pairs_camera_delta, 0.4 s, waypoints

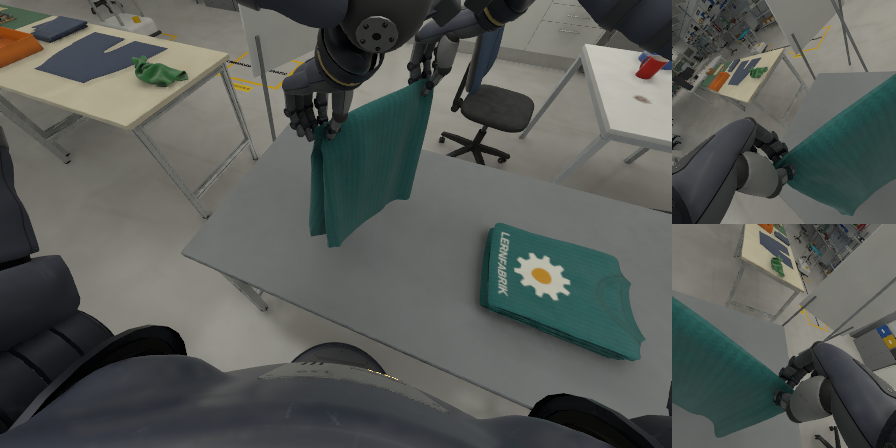R 166 -261 466, -1 52 85, -63 -67 40, 3, tips 15 40 123, 21 59 126, 4 58 125, -13 54 122, -27 54 109. L -14 -149 394, -1 53 85, 56 71 -43, 4, tips 17 -42 122, 20 -62 126, 4 -60 125, -13 -55 122, -27 -57 110. Base. Head 8 57. Camera 1480, 0 -54 -84

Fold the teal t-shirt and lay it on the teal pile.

R: position x=+10 y=+7 z=-8 rotation rx=+0.8 ry=+4.1 rz=+7.3 grip=-3 thumb thumb_x=+3 thumb_y=+27 thumb_z=-13 index index_x=-1 index_y=-20 index_z=-8 middle middle_x=+1 middle_y=-8 middle_z=-4 ring ring_x=+0 ring_y=-2 ring_z=-1 little little_x=+0 little_y=+1 little_z=+0 | L: position x=-6 y=-15 z=+5 rotation rx=+0.8 ry=+3.6 rz=+6.5 grip=-4 thumb thumb_x=+1 thumb_y=-24 thumb_z=-13 index index_x=+0 index_y=+19 index_z=-7 middle middle_x=+1 middle_y=+8 middle_z=-3 ring ring_x=+0 ring_y=-1 ring_z=-1 little little_x=+0 little_y=-1 little_z=+0 | base forward=+0 left=+0 turn_left=+0.0
